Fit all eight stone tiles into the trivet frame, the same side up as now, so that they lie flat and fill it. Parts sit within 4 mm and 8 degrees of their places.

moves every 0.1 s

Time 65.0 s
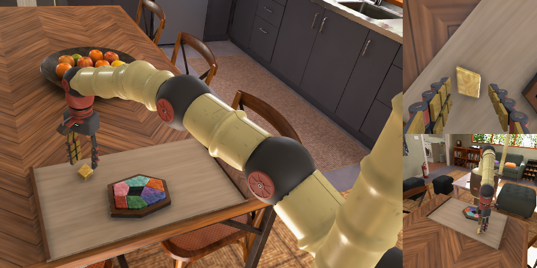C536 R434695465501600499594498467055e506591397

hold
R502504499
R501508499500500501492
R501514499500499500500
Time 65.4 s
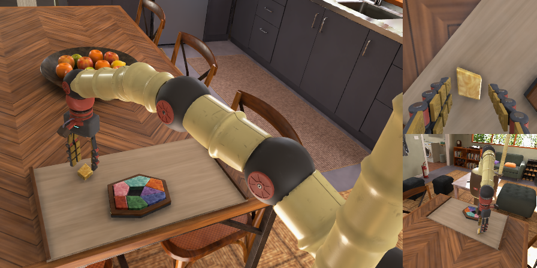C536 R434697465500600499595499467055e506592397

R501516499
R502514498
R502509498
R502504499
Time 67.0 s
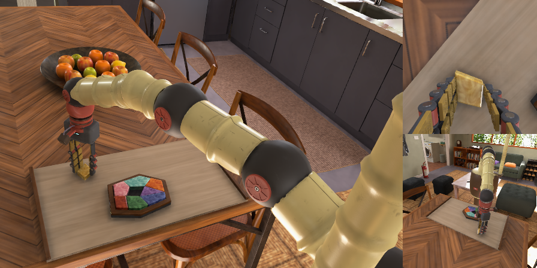C536 R434703465501600499595499468040e505596398

hold
hold
R502500499500500500494
hold
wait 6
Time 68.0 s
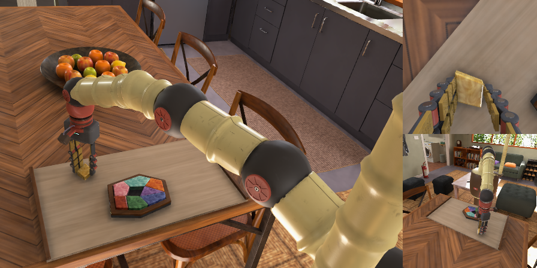C536 R434703465501600499595499468040e505596398

R503500498
hold
hold
hold
R502495499
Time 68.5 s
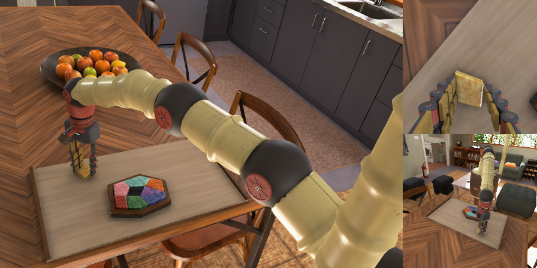C536 R434703465501600499595499468040e505596398

R502490499
R504480498500502501500
R508475496500504501500
R517475492500510500500
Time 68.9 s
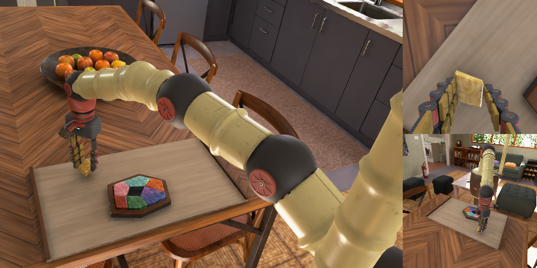C536 R435696465500600499594500465040e507589397

R527483486500518499500
R539492481500526500500
R548496477500532500500
R555499474499535500500
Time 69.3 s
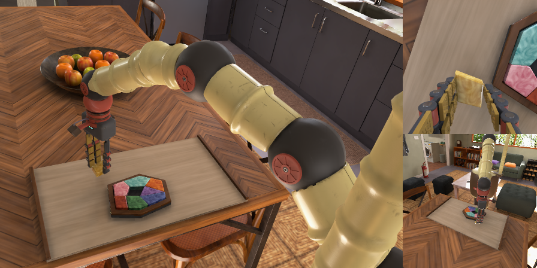C536 R450691457500600500576500435040e515569393

R555500474499536499500
R551500476499534499500
R544500479499530499500
R533502484499522499500
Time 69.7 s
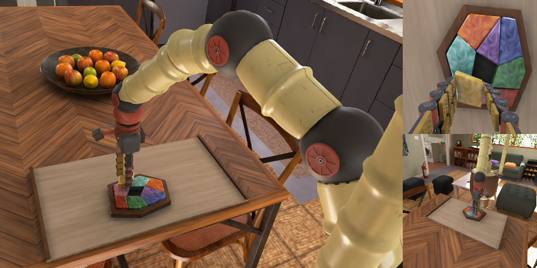C536 R472691447500600500535500406040e526555388

R522504489499514499500
R512506495500507499500
R505507498500503500500
R502505499
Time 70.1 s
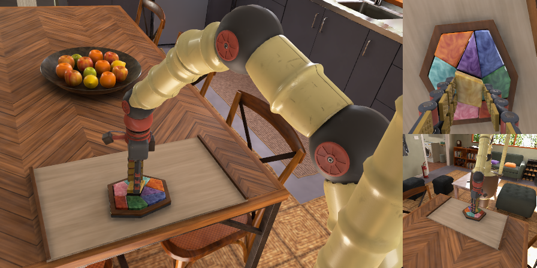C536 R477693444501600499522499402040e528553387

hold
hold
hold
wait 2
R500500500
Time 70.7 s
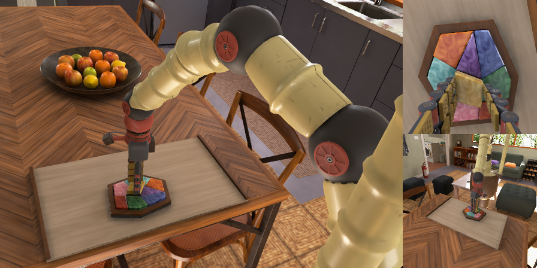C536 R477694445500600499522499402040e528553387

hold
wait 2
R501501499
R501502500
R501504500
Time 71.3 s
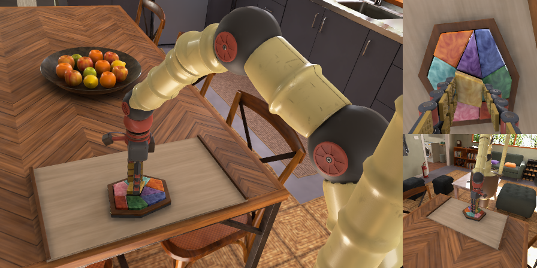C536 R477694445501600499522499402040e528554387

R501504500
R501505499
R501505499
R501505499
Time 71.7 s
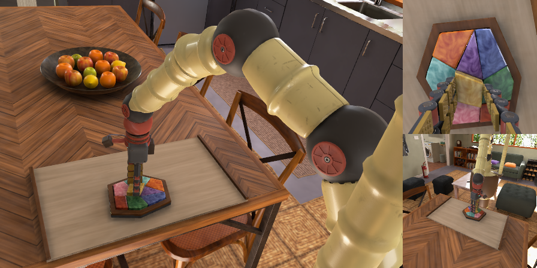C536 R477696445501600499522499402040e527555388

R501504500
R501503500500500500510
R501502499500500500507
R501501499
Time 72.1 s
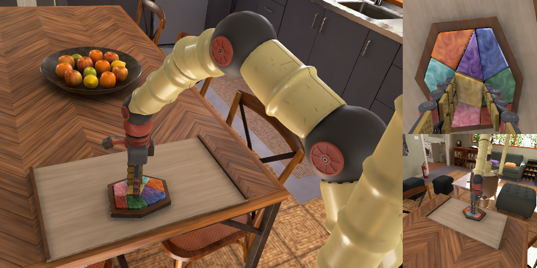C536 R477698445501600499522499402040e527556389

hold
hold
hold
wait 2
R501496499
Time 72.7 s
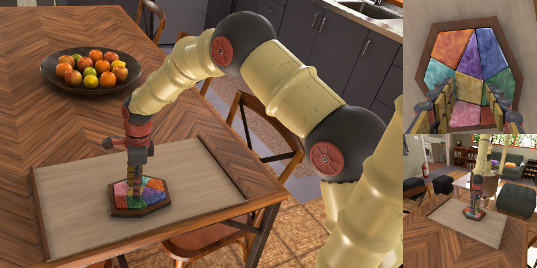C536 R477698445501600499522499402047e527556389

R501492499
R501484500
R502477499500500500540
R502468499500500500540
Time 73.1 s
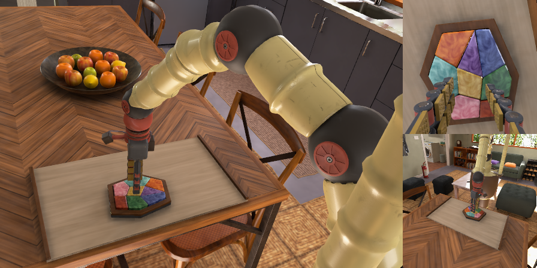C536 R477692445501600499522499402047e529552387

R502461499500500500540
R501458499500500500540
R501459500500500500540
R501465500500500500540
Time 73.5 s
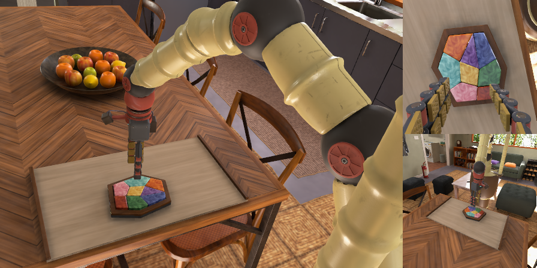C536 R477674445500600500522500402063e533543381

R501473499499500500540
R502483499499500500538
R501490500
R501495499
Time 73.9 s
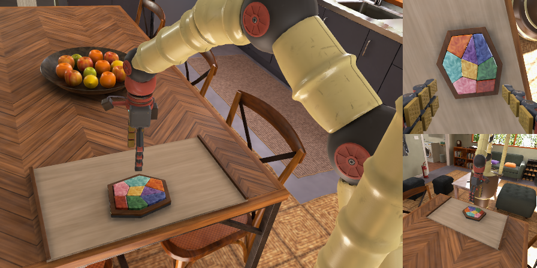C536 R477666445500600499522499402098e536539379

R501498499
hold
hold
hold
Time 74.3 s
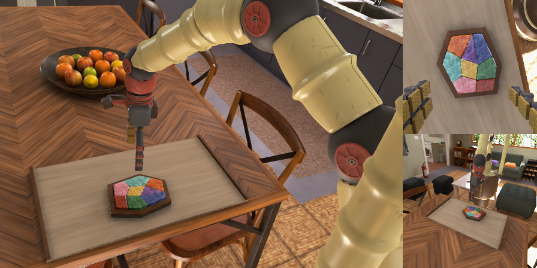C536 R477665445500600499522499402109e536539379

hold
hold
hold
hold
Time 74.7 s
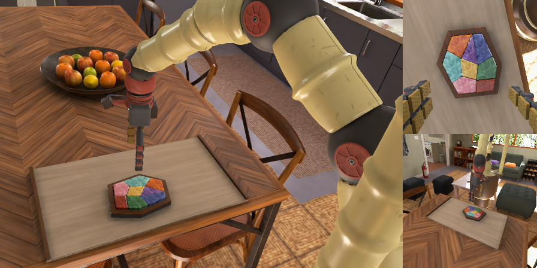C536 R477665445500600499522499402109e536539379

hold
hold
hold
hold
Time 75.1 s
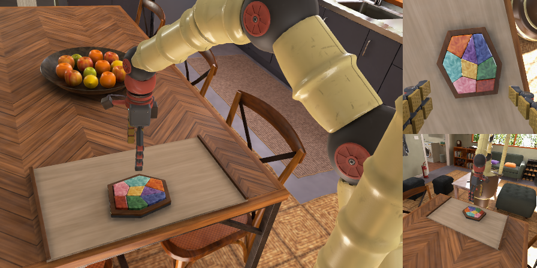C536 R477665445500600499522499402109e536539379

done
